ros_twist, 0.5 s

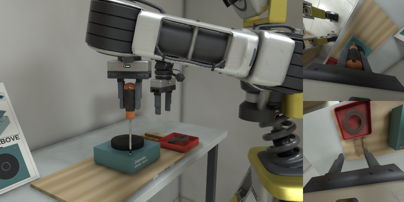R 308 -295 134, 0 -1 -100, 45 89 0, 60. L 373 5 215, 0 0 -100, 100 -7 0, 33. Base. Camera 220 721 368, 13 -97 -19, -99 -13 0

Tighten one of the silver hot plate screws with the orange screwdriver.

right_twist: {linear: {x: 0.000, y: 0.000, z: 0.000}, angular: {x: 0.00, y: 0.00, z: 0.00}}
right_gripper: {position: 0.060}
left_twist: {linear: {x: -0.001, y: 0.002, z: 0.000}, angular: {x: -0.01, y: 0.00, z: -2.17}}
left_gripper: {position: 0.023}
cmd_vel: {linear: {x: 0.000, y: 0.000}, angular: {z: 0.000}}
